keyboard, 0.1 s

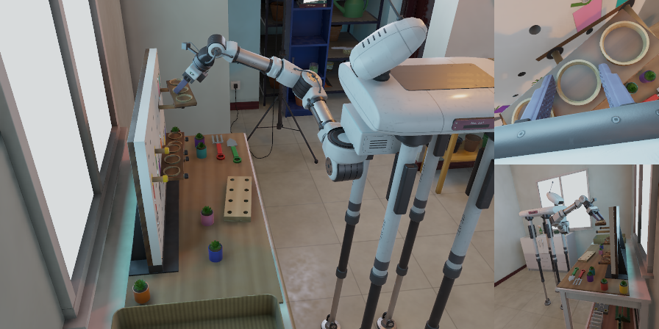R -249 691 1578, -64 75 15, 23 0 97, 57. Base. Camera 1116, 0 55 83, 100 0 0

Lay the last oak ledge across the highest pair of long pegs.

> a11 f4 w16 e3 x10
